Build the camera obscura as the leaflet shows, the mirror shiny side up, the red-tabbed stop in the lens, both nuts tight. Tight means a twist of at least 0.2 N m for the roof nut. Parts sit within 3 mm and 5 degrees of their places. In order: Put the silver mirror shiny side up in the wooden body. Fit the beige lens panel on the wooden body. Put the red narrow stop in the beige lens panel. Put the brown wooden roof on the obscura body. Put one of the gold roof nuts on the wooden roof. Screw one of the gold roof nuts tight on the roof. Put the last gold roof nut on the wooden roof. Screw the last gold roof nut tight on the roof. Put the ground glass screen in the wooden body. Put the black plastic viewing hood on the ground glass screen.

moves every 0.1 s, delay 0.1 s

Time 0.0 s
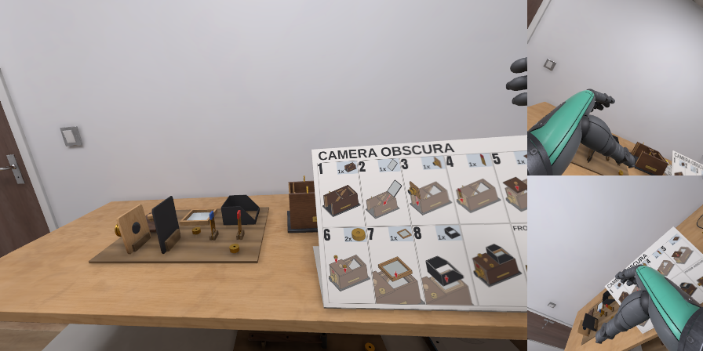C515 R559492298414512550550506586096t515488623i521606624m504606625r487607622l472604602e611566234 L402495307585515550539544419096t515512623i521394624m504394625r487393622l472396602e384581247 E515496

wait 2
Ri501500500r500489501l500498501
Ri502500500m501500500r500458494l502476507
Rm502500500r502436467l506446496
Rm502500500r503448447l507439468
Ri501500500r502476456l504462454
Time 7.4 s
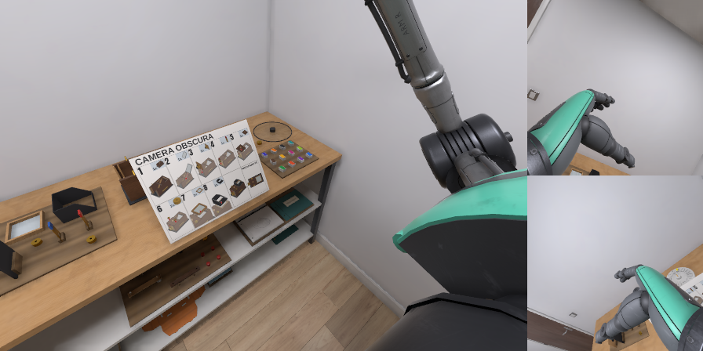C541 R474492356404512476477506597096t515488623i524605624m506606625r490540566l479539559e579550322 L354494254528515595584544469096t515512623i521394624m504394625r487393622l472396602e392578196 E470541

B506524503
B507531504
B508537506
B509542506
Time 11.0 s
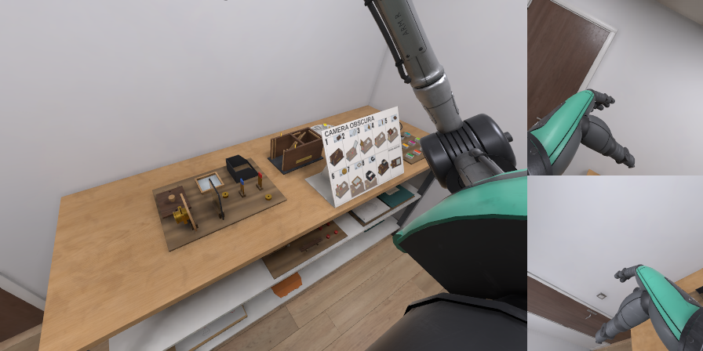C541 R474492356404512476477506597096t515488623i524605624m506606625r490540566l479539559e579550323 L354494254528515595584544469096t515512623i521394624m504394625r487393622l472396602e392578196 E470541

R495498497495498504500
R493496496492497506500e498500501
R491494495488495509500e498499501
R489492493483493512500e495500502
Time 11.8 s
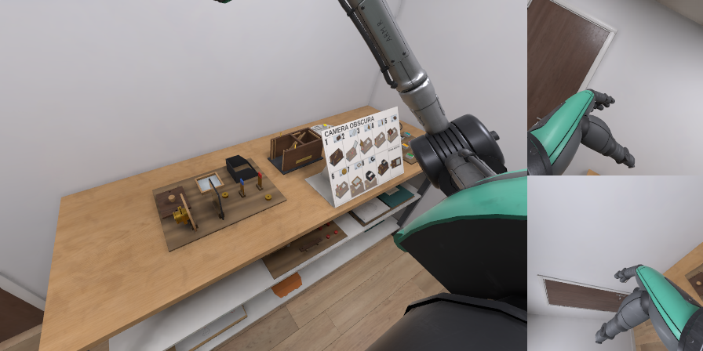C541 R467486351409477464458533585096t515488623i524605624m506606625r490540566l479539559e576551324 L354494254528515595584544469096t515512623i521394624m504394625r487393622l472396602e393578196 E470541

R486486499461486519500e491503503
R487486503457485520500e490503503
R487489509453484520500e487503504
R487491514449483520500e487503504
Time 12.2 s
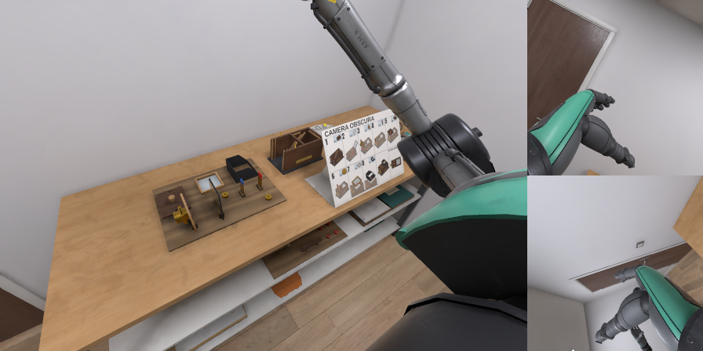C541 R462478351429434474431556545096t515488623i524605624m506606625r490540566l479539559e572551326 L354494254528515595584544469096t515512623i521394624m504394625r487393622l472396602e393578196 E470541

R487496519445482520500e485502504
R485503524442481520500e486503503
R483510529440480520500e485502503
R481519531438480521500
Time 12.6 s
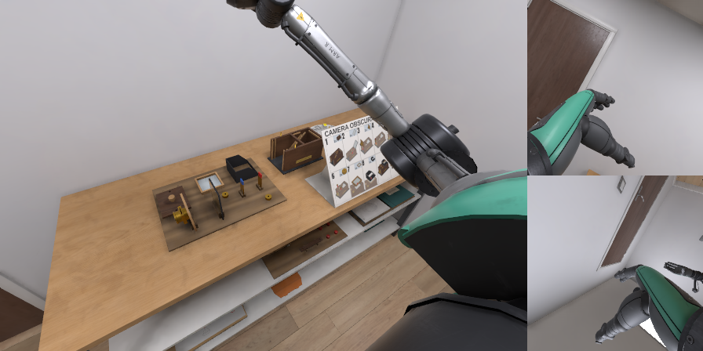C541 R457475361454415524412542479096t515488623i524605624m506606625r490540566l479539559e565552327 L354494254528515595584544469096t515512623i521394624m504394625r487393622l472396602e392578196 E470541

R479528533436481521500
R477537533435482521500
R475545530434484522500e483500503
R474554526434487522500e484498503
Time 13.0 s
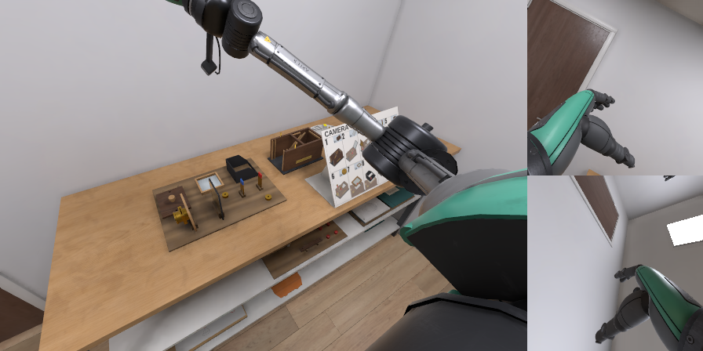C541 R448488378460455580422472444096t515488623i524605624m506606625r490540566l479539559e558554329 L354495254528515595584544469096t515512623i521394624m504394625r487393622l472396602e393578196 E470541

R475560521435491523500e485499502
R476565515436495523500e484500501
R478568509438500522500e484499501
R481571504440505520500e484498501
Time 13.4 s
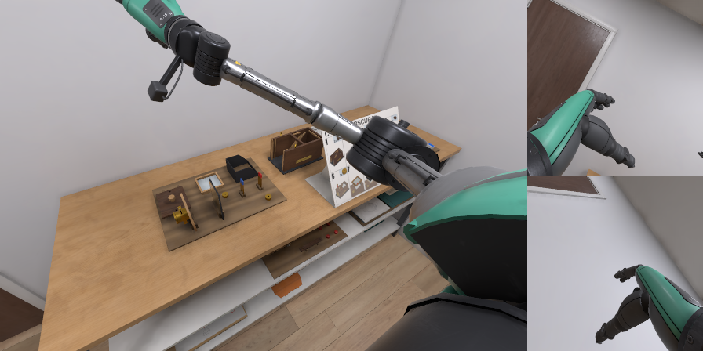C541 R436516388449526582449414496096t515488623i524605624m506606625r490540566l479539559e551553329 L354494254528515595584544469096t515512623i521394624m504394625r487393622l472396602e392578196 E470541

R485572499443509519500e484497501
R490570494447514517500e485498500
R497568492451520514500e483497500
R504566492455525511500e483498499
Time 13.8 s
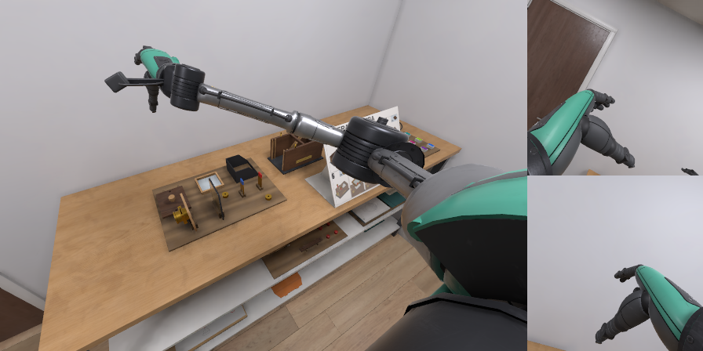C541 R429549387442567546479433572096t515488623i524605624m506606625r490540566l479539559e544553329 L354494254528515595584544469096t515512623i521394624m504394625r487393622l472396602e392578196 E470541

R512561494461530508500e483497499
R520554498467533504500e482496499
R527545503475534499500e480498498
R530534505482533496500e481499497
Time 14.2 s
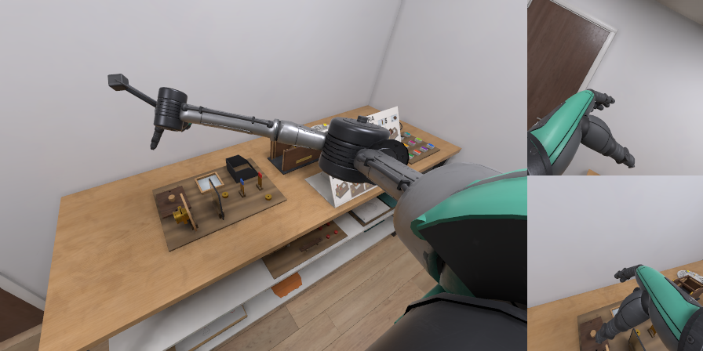C541 R434577384446581524523487596096t515488623i524605624m506606625r490540566l479539559e537552329 L354494254528515595584544469096t515512623i521394624m504394625r487393622l472396602e393578196 E470541

R531525505487531494500e482499496
R530518503491528493500e483500496
R527513501494525493500e486499496
R524510499495521494500e488500497
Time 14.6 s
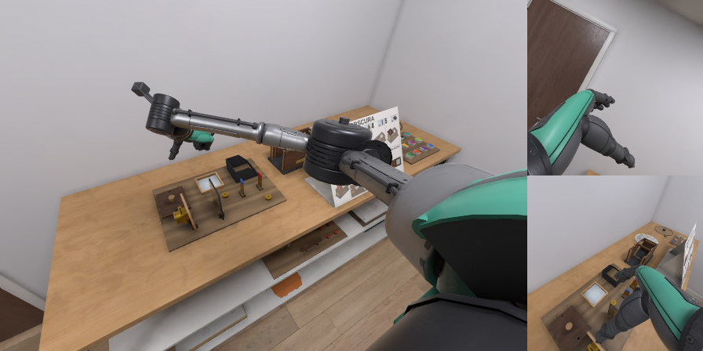C541 R447590386464589527565503576096t515488623i524605624m506606625r490540566l479539559e530553328 L354494254528515595584544469096t515512623i521394624m504394625r487393622l472396602e393578196 E470541

R520506499496518494500e489498497
R516505498497514495500e491498498
R512503497498510496500
R509502498499507497500
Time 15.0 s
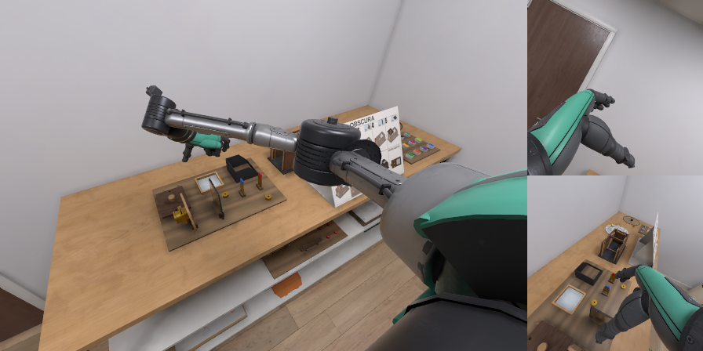C541 R457594385479593529583502555096t515488623i524605624m506606625r490540566l479539559e526552327 L354494254528515595584544469096t515512623i521394624m504394625r487393622l472396602e392577196 E470541

R505501499500504499500
hold
hold
R500506500t500501500i500497501m500499500
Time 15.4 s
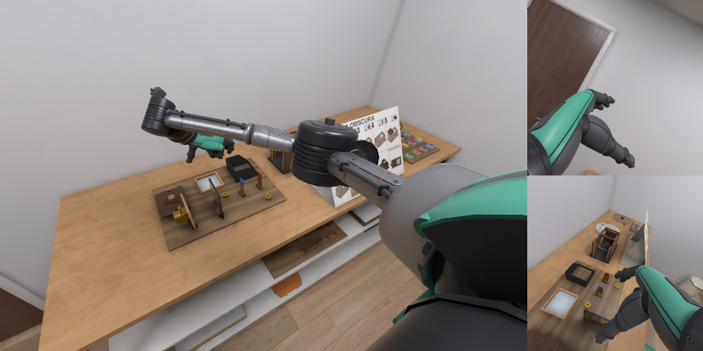C541 R460594385483594530587500549096t515488623i524605624m506606625r490540566l479539559e525552326 L354494254528515595584544469096t515512623i521394624m504394625r487393622l472396602e392577196 E470541

R500515500500500499500t500506501i500490501m500493500
R500525500t500512501i500485501m500488500
R500532500t500514501i500488500m500488500
R501535500t500512500i500490500m500488500
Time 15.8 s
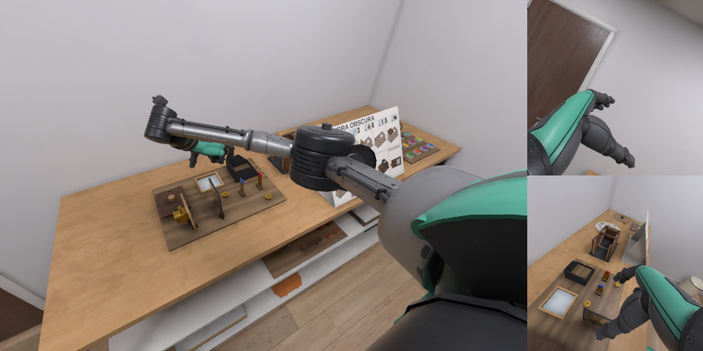C541 R459600385484594530587499549088t515494624i524595626m506600625r490540566l479539559e524555325 L354494254528515595584544469096t515512623i521394624m504394625r487393622l472396602e392577196 E470541

R500533500500500500500t500512500i500489500m500488500
R500526499t500513500i500489500m500488500
R500517499t500513500i500489500m500488500
R501508500t500511500i500488500m500488500
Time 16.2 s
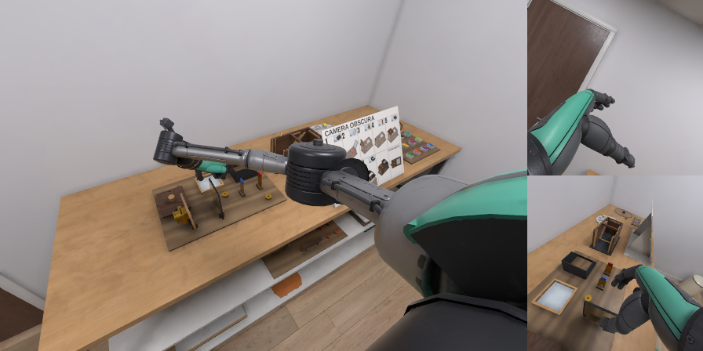C541 R459615385484594529587500549058t515510624i524581626m506584625r490540566l479539559e522560322 L354494254528515595584544469096t515512623i521394624m504394625r487393622l472396602e392577196 E470541

Rt500510500i500495500m500488500e500497501
Rt500503500i500495500m500495500
Rt500503500m500496500
Rt500499500i500498500m500499500
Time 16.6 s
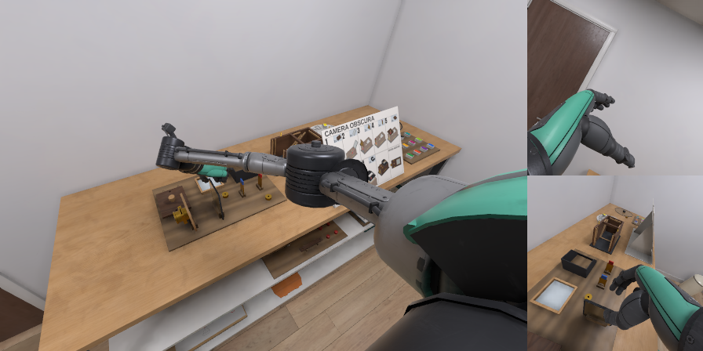C541 R460617385484594530587500549034t515522624i524572626m506571625r490540566l479539559e522560322 L354494254528515595584544469096t515512623i521394624m504394625r487393622l472396602e392578196 E470541

R500500500t500508499i500495499m500495499r500501499l500500499
R499505500t500502500i500498500m500499500r500501500l501500500
R497511500t501510498i499495499m500495499r500501498l500500499
R496517500t500498500i500502500m500502500r500500501l500500501
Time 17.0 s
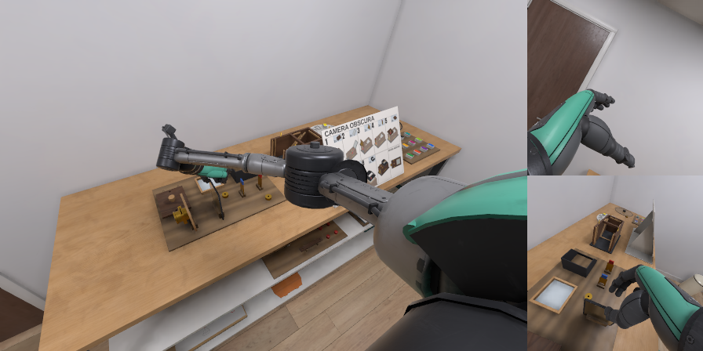C541 R459619385484594530587500549027t515526624i524567625m506568625r490540566l479539559e521561322 L354494254528515595584544469096t515512623i521394624m504394625r487393622l472396602e392578196 E470541

R496519500500499500500
R497519500r500500501
R498516501
R499514501
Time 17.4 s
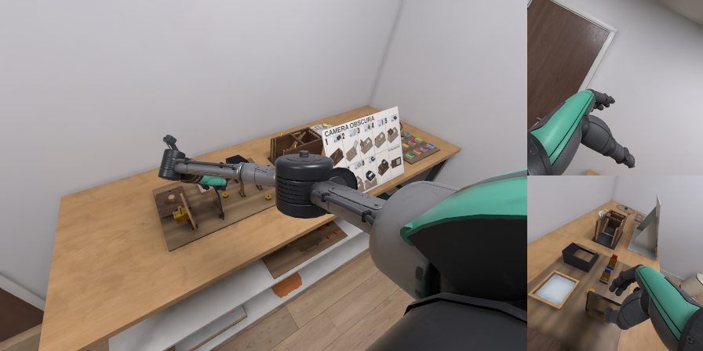C541 R458627385484594529587500550030t515524624i524569625m506569625r490540566l478539560e517563319 L354494254528515595584544469096t515512623i521394624m504394625r487393622l472396602e393578196 E470541

R500511501
R500506501
hold
R500500500
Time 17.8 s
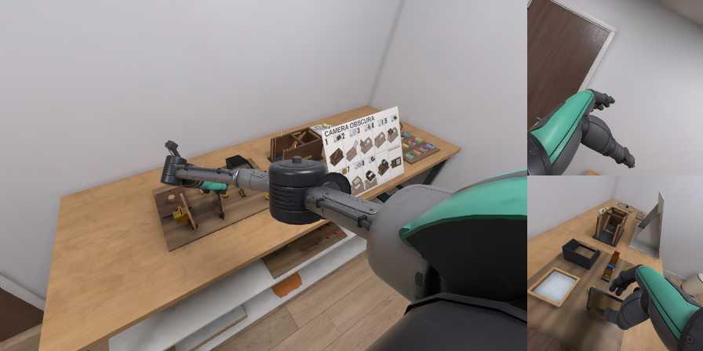C541 R457631386483594529587500550030t515524624i524569625m506570625r490540566l478539560e514565317 L354494254528515595584544469096t515512623i521394624m504394625r487393622l472396602e392578196 E470541

hold
Rt500502500i500498500m500498500
Rt500504500i500496500m500496500
Ri500496500m500496500
Rt500504500i500496500m500496500
Rt500503500i500496500m500496500
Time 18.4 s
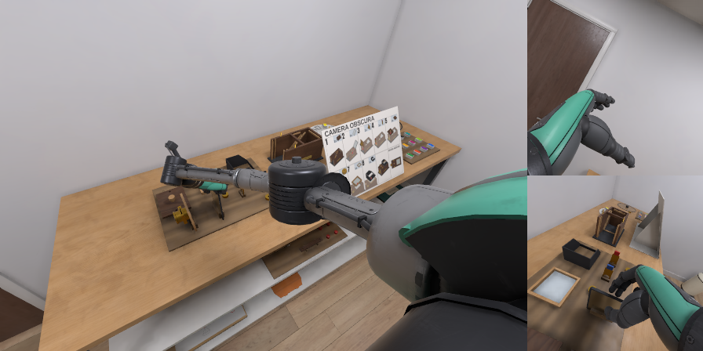C541 R457631386483594529587500550024t515527624i524566625m506566625r490540566l478539560e514565317 L354494254528515595584544469096t515512623i521394624m504394625r487393622l472396602e392578196 E470541

Rt500503500i500496500m500496500
Rt500503500i500495500m500496500
Rt500503500i500495500m500496500
Rt500503500i500495500m500496500
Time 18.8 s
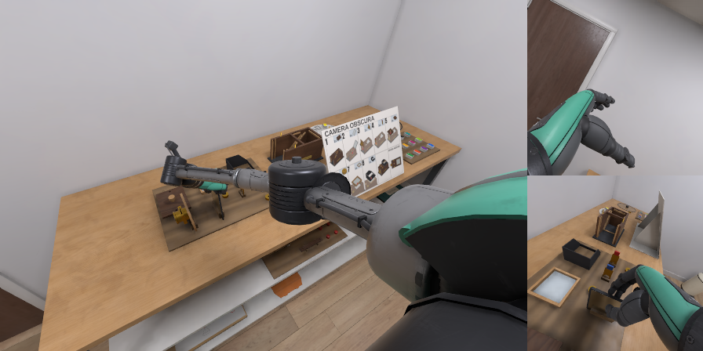C541 R457631386483594529587500550014t515531624i524560625m506561625r490540566l478539560e514565317 L354494254528515595584544469096t515512623i521394624m504394625r487393622l472396602e392578196 E470541

Rt500503500i500495500m500496500
Rt500503500i500495500m500496500
Rt499504500i500495500m500495500
Ri500495500m500495500
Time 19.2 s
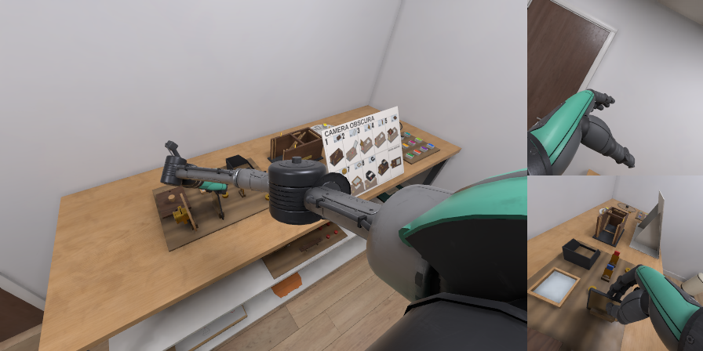C541 R457631386483594529587500550006t516534624i524555626m506557625r490540566l478539560e514565317 L354494254528515595584544469096t515512623i521394624m504394625r487393622l472396602e392578196 E470541

Rt500504500i500499500m500495500
Rt500503499i499498499m500500499
Rt501507497i499496498m500499498r500500498l501501498
Rt501511496i498494497m500497497r500500497
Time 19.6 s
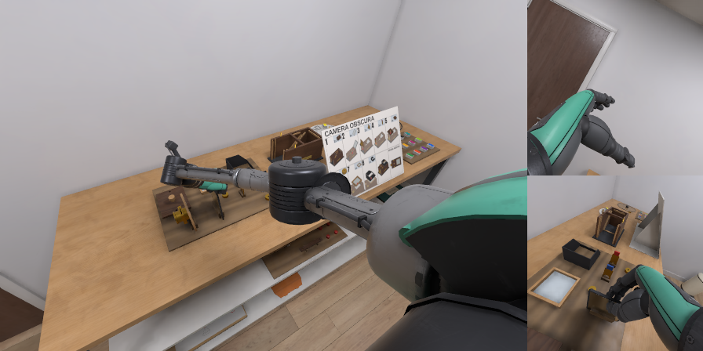C541 R457631386483594530587500550002t515536624i524553626m506554625r490540566l478539560e514565317 L354494254528515595584544469096t515512623i521394624m504394625r487393622l472396602e392578196 E470541

Rm500496498l501501497
Ri498494498m500496498r500500497
Rr500500497l500500498
Rl500500498
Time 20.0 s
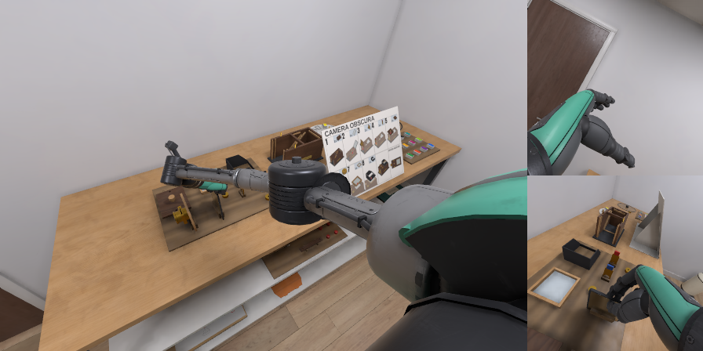C541 R457631386483594529587500550001t515537624i523553625m507553624r490540563l479540557e514565317 L354494254528515595584544469096t515512623i521394624m504394625r487393622l472396602e393578196 E470541

Rr500500497l500500498
hold
R500498500r500501497l500501498
R500491500
R500483500
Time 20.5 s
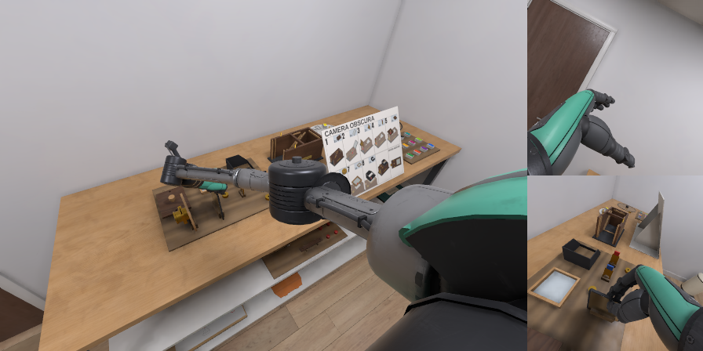C541 R457630386483594529587500550001t515537624i523553626m507553624r490541559l478541553e514565317 L354494254528515595584544469096t515512623i521394624m504394625r487393622l472396602e393578196 E470541

R500477500r500501498l500501498
R500473500
R501469501500500501500
R501465502t502510497m499496499r499501499e511486510
